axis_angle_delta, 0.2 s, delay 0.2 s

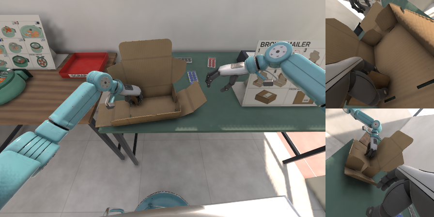R 563 -287 118, 9 19 -98, 41 89 21, 51, tips 15 15 124, 21 79 125, 4 84 125. L 597 98 16, 17 6 -98, -37 93 -1, 0, tips 17 -38 122, 23 -54 118, 4 -50 112. Base. Camera 164 -7 511, 60 -6 -80, -9 -100 0

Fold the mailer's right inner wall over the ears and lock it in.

right position: -0.1 0.8 -6.9; rotation: 0.90 -0.44 -0.01 4.2; gripper: 3.7; thumb: 0.0 0.6 0.0; index: 0.0 -0.7 0.0; middle: 0.0 -1.2 0.0
left position: 0.0 0.2 -1.8; rotation: 0.22 0.96 -0.17 0.5; thumb: 0.0 -0.3 0.0; index: -0.1 0.3 -0.1; middle: 0.0 0.1 0.0
base: 0.0 0.0 0.0
